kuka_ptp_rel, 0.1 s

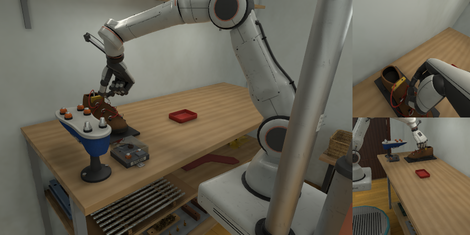R joints -27 25 83 -43 66 86, 706 266 128, 14 38 -91, 52 -81 -26, 0, tips 25 55 155, 27 77 157, 9 64 92, -15 60 82, -31 59 74. Torso joints 390. Base. Camera -253 597 445, 75 -55 -37, -58 -82 4

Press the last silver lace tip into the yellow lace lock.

PTP_REL {A1 -0.74, A2 1.56, A3 -2.14, A4 -2.27, A5 3.05, A6 2.53}
